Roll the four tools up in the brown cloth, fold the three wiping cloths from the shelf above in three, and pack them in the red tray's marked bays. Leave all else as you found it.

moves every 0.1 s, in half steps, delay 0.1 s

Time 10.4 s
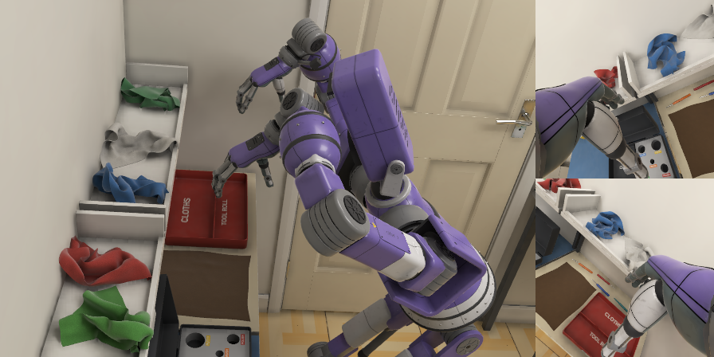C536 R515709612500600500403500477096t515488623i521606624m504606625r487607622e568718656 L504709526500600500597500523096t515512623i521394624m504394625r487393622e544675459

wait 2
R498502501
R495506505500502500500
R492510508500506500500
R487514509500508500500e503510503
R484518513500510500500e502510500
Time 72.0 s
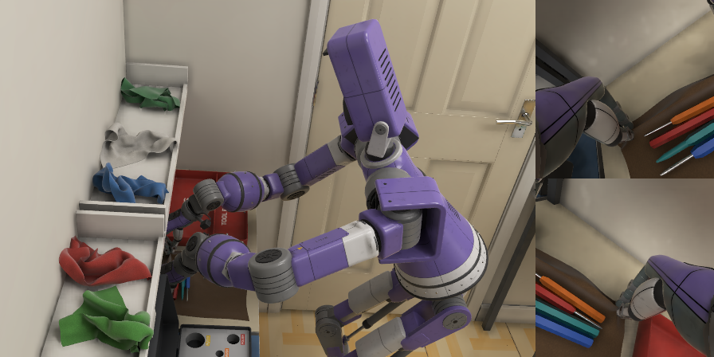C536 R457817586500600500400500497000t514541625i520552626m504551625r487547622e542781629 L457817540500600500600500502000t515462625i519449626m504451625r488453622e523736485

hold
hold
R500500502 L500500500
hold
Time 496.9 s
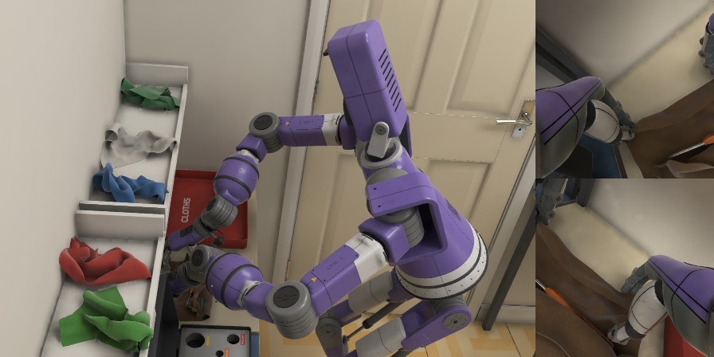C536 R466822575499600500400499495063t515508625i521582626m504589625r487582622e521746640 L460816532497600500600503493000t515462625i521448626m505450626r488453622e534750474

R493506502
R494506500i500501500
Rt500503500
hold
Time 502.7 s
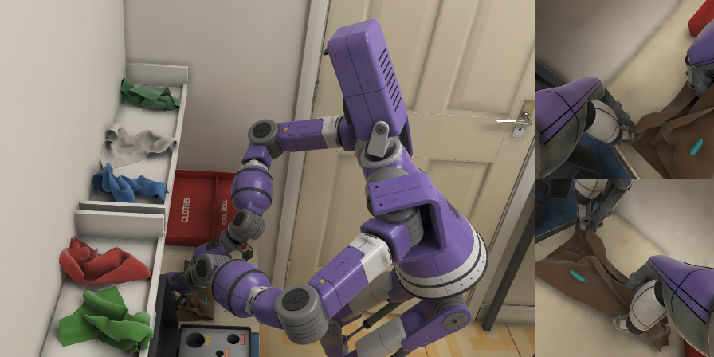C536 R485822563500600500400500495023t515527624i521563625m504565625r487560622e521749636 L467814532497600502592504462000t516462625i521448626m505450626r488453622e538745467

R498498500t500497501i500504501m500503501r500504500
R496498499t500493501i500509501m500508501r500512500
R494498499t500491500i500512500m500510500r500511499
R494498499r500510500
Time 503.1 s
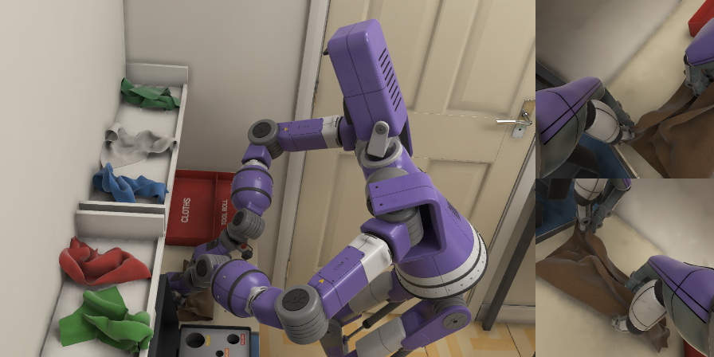C536 R485822563500600500400500495032t515523625i521569626m504570626r487567622e521749635 L467814532497600502592504462000t516462625i521448626m505450626r488453622e538745467

Rr500508500
hold
R498500500
hold
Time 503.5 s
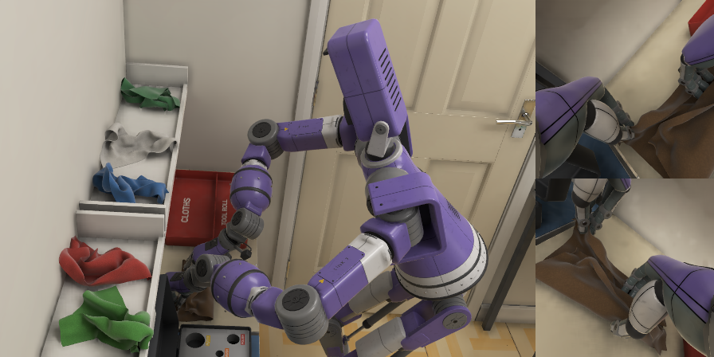C536 R484821563500600500400500495043t514518624i521576625m504576625r487576622e521749635 L467814532497600502592504462000t516462625i521448626m505450626r488453622e538745467

hold
hold
R499464506500498502500t501503500i500497500m500498500r500497500
R492432515500496502500t501505500i500495500m500495500r500495500
R477434540500494500500r500495500e499452545
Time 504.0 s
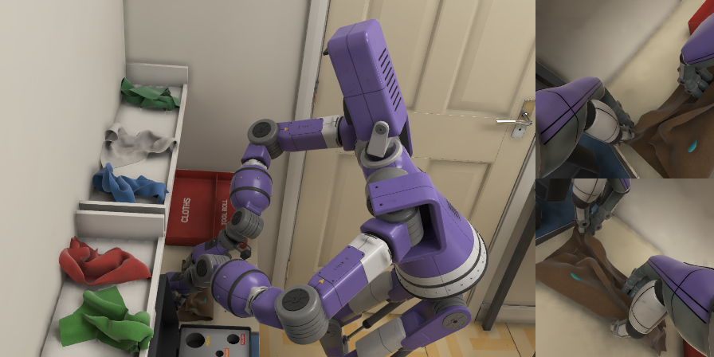C536 R484819563500600500400500494043t515518624i521576625m504575625r487577622e521748636 L467814532497600502592503462000t516462625i521448626m505450626r488453622e538745467

R465464563502494499500t500504500i500496500m500496500r500496500e508460558
R455484579502494500500t500502500i500499500m500499500r500494500e517470562
R455490577500496500500t500507499i500496499m500499499e521480557
R473494551t500499500i499500500m500501500r500500499e515484539
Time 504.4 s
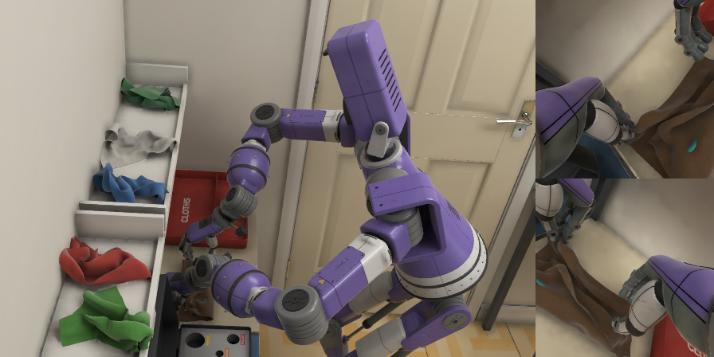C536 R478810574499600501400499490033t515523624i521570625m504570625r487570622e522740647 L467814532497600502592504462000t516462625i521448626m505450626r488453622e538745467

R489498520t500504500i500497500m500498500r500503500
Rt500498501i500501501m500500501r500503500
Rt500503500i500499500
Rt500498500i500502500
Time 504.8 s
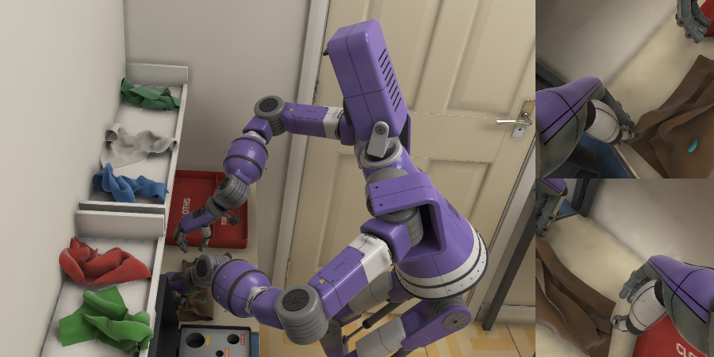C536 R474809580500600500401500489028t515526624i521568625m504570625r487570622e524738651 L467814532497600502592504462000t516462625i521448626m505450626r488453622e538745467

R498504500t500499500i500501500m500499500
R488514491499502504500
R478524482499504506500
R472530479500506506500
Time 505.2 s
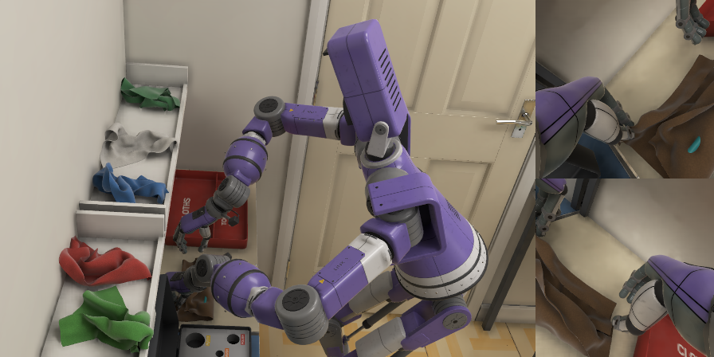C536 R473810580499600500401499490030t515525624i521570625m504569625r487570622e524739650 L467814532497600502592504462000t516462625i521448626m505450626r488453622e538745467

R472534480500506506500
R483544487499504504500
R491544494
R498530500
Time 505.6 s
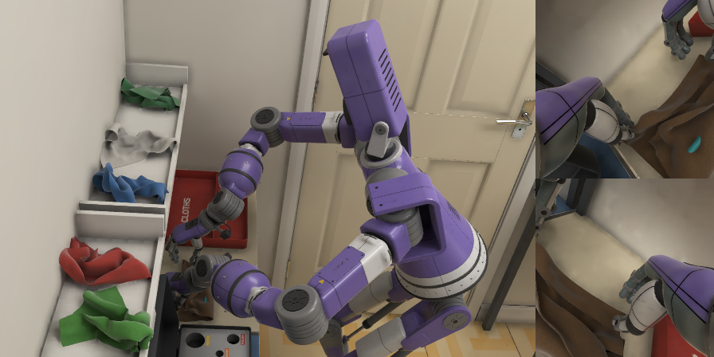C536 R468817576495600500400495494030t515525624i521570625m504569625r487570622e522744644 L467814532497600502592504462000t516462625i521448626m505450626r488453622e538745467

R500512500500500502500
hold
R500500500
hold
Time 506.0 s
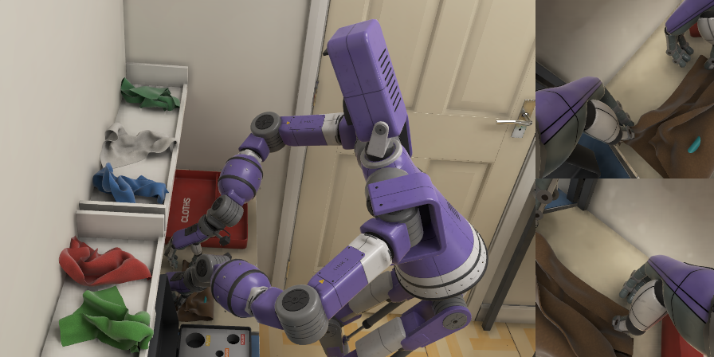C536 R468821576495600500400495494030t515525624i521570625m504569625r487570622e523747643 L467814532497600502592504462000t516462625i521448626m505450626r488453622e538745467

hold
R500502500
R500506500
R500508500
R500508500
hold
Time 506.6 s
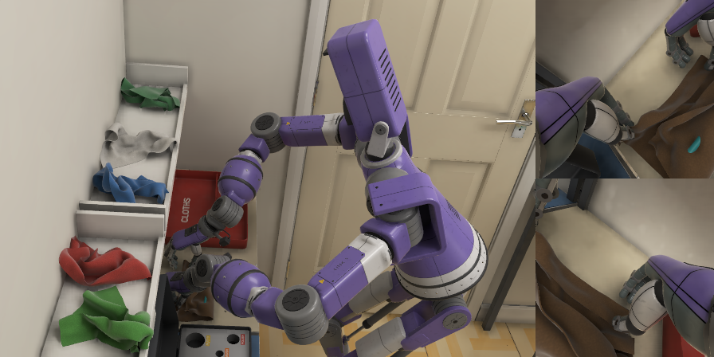C536 R468822576495600499400495494030t515524624i521570625m504569625r487570622e523748643 L467814532497600502592504462000t516462625i521448626m505450626r488453622e538745467

hold
R500504500
Rt500500501
hold
Rt501500501
R501504502
Rt501500500
Rt501505500i500496500m500497500r500496500
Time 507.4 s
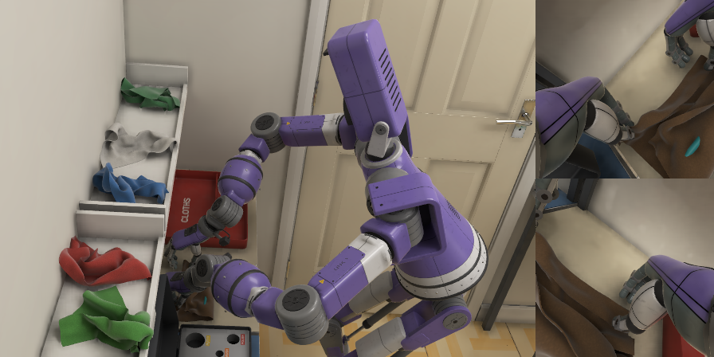C536 R468822576495600499400495494030t515524625i521570625m504569625r487570622e523747643 L467814532497600502592504462000t516462625i521448626m505450626r488453622e538745467

R504504501t500507500i500495500m500495500r500495500
Ri500495500m500495500r500495500
R504504501t500506500i500495500m500495500r500495500
R506504501t500506499i500495500m500495500r500495500
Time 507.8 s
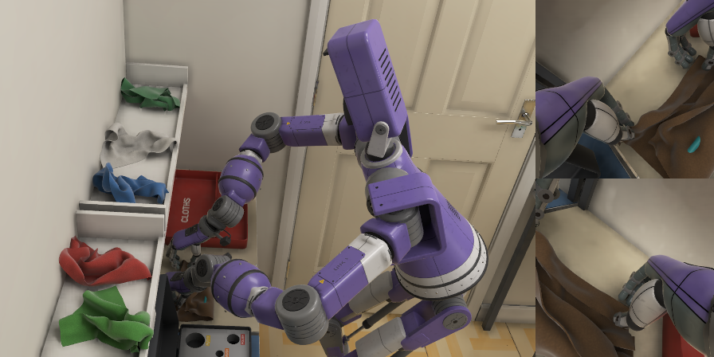C536 R468822576495600499400495494020t515530625i521565625m504564625r487565622e523748643 L467814532497600502592504462000t516462625i521448626m505450626r488453622e538745467

R506504501t500506500i500495500m500495500r500495500
R506504501t500506500i500494500m500495500r500495500
R506504501t500505500i500494500m500495500r500495500
R506504501t500506500i500494500m500495500r500495500
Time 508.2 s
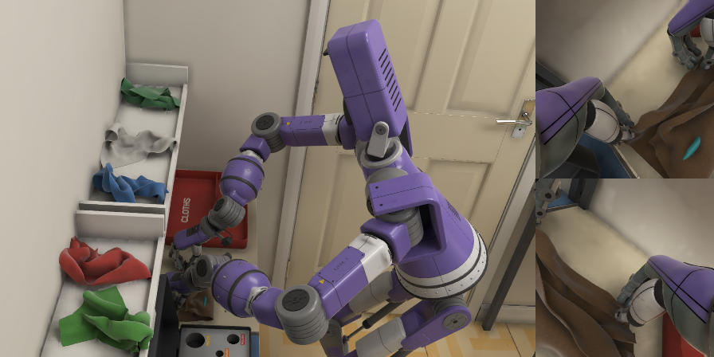C536 R469822576495600499400495494007t515536625i521558626m504558626r487559622e523748643 L467814532497600502592504462000t516462625i521448626m505450626r488453622e538745467

R506504501t500506500i500494500m500494500r500495500
R506504501t500507499i500493499m500494499r500495500
R506504501t500508499i500492498m500493499r500494500
R506504501t500504499i500492498m500492499r500494500
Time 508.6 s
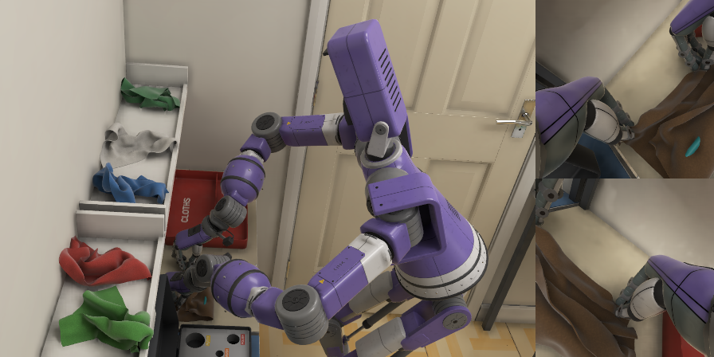C536 R470822576494600499400494494000t515539626i521554627m504554626r487553622e524748644 L467814532497600502592504462000t516462625i521448626m505450626r488453622e538745467

R506504501t500503499i500496499r500495500
R506504501t500511496i499492497m501495497
R506506501t501520494i498489496m501494496
R504504501t501525491i498487495m501493495
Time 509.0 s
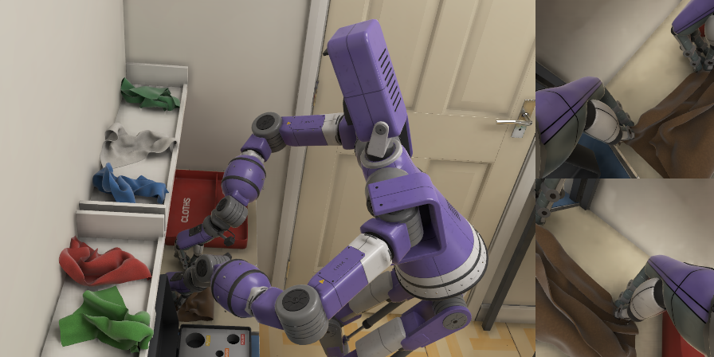C536 R471822576494600499400494494000t516538626i521551626m504552627r487548622e524748644 L467814532497600502592504462000t516462625i521448626m505450626r488453622e538745467

hold
hold
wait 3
R500498502 L502496499500498500500
R500492502500500498500 L504494499500496500500
